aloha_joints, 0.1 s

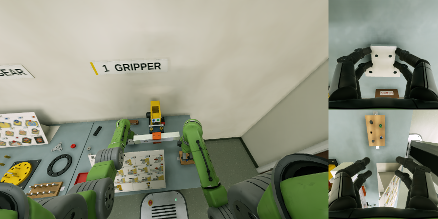R joints -11 -54 79 87 58 -145 -112, 346 -148 1017, 1 0 -100, -100 0 -1, 58, tips 18 -37 147, 18 36 146, -18 37 147, -18 -38 147. L joints 5 21 24 25 23 -83 -75, 557 240 781, 0 0 -100, 7 100 0, 49, tips 18 33 146, 18 -33 146, -18 -33 146, -18 33 146. Torso joints 838. Base. Camera 111 -6 1682, 65 -6 -76, -9 -100 0
[0.088, 0.358, 0.419, 0.442, 0.410, -1.440, -1.311, 0.39, 0.018, 0.033, 0.146, 0.018, -0.033, 0.146, -0.018, -0.033, 0.146, -0.018, 0.033, 0.146, -0.186, -0.935, 1.380, 1.511, 1.009, -2.534, -1.949, 0.46, 0.018, -0.037, 0.147, 0.018, 0.036, 0.146, -0.018, 0.037, 0.147, -0.018, -0.038, 0.147, 0.838, 0.000, 0.000, 0.000]

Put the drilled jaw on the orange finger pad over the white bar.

[0.087, 0.334, 0.454, 0.455, 0.423, -1.472, -1.299, 0.27, 0.018, 0.008, 0.138, 0.018, 0.005, 0.132, -0.018, 0.004, 0.132, -0.018, -0.004, 0.132, -0.185, -0.933, 1.379, 1.510, 1.008, -2.534, -1.949, 0.46, 0.018, -0.037, 0.147, 0.018, 0.036, 0.146, -0.018, 0.037, 0.146, -0.018, -0.037, 0.147, 0.838, 0.000, 0.000, 0.000]
